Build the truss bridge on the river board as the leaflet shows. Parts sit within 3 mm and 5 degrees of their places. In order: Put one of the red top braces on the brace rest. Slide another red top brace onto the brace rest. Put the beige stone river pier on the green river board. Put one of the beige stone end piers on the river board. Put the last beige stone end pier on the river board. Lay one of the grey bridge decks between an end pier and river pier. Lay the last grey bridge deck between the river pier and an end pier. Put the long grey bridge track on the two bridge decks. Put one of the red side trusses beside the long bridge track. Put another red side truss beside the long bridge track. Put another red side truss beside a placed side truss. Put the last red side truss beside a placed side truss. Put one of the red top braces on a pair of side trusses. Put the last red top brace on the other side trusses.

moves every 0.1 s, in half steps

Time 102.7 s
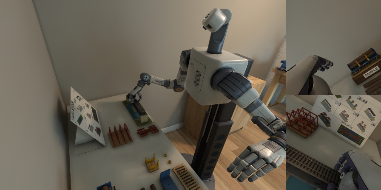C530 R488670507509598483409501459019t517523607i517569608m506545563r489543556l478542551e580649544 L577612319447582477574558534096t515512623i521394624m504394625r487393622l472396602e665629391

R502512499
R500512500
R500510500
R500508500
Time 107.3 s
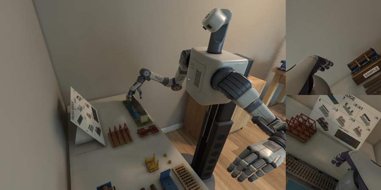C530 R487660506508598483409500459075t515503624i524592625m506594625r490540566l478539559e576647546 L577612319447582477574558534096t515512623i521394624m504394625r487393622l472396602e665629391

R491484432501502511500t500514500i500488500m500488500 L500500500
R488488410502502515500t500514500i500489500m500488500
R484492399504502519500t500512500i500489500m500488500e480528440
R483496394505500518500t500510500i500488500m500488500e479528431
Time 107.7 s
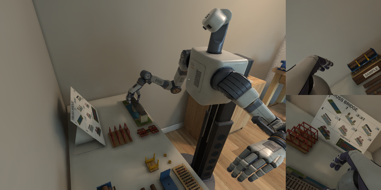C530 R484658490498599485409492460046t515518624i524579626m506580626r490540566l478539559e572651538 L577612319447582477574558534096t515512623i521394624m504394625r487393622l472396602e665629391

R485498393506500515500t500508500i500488500m500488500
R484500392506500510500t500509500i500487500m500487500
R482504393507500505500t500509500m500489500
R480506392508500498500t500504499i499497499m500497499e442506427
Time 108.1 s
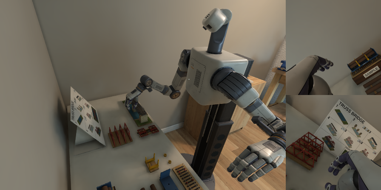C530 R481658468491599490409487460021t515529624i524565626m506565626r490540566l478539559e565655523 L577612319447582477575558534096t515512623i521394624m504394625r487393622l472396602e665629391

R480508392509500492500t500501500i500496500m500497500e428494442
R481510394510500490500t500503499i500496499m500497499e413480457 L500500500
R482514400510500490500t501511497i499492498m500492498r500500498l501500498e410470471
R483518413509500492500t500501500i500499500m500499500r501500500l501500500e417468480
